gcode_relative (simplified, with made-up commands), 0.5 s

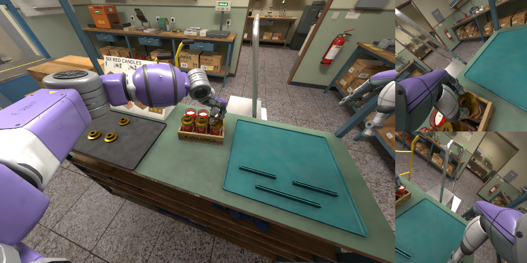R 497 -253 307, 0 0 -100, 100 0 0, 96, tips 15 -12 123, 21 106 124, 4 106 125, -13 107 122. L 589 91 124, -1 -1 -100, -92 40 1, 28, tips 15 -24 124, 24 -68 125, 6 -67 125, -11 -43 56. Base. Camera 139 26 508, 66 23 -72, 32 -95 0

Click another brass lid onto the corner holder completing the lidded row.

T2 G91 G1 X-0.2 Y0.3 Z-2.5 A0.0 B0.0 C0.0 S13.9
T2 M100 (thumb) -3.4 25.4 9.9
T2 M100 (index) 1.9 -12.5 4.6
T2 M100 (middle) 0.9 -11.1 4.3
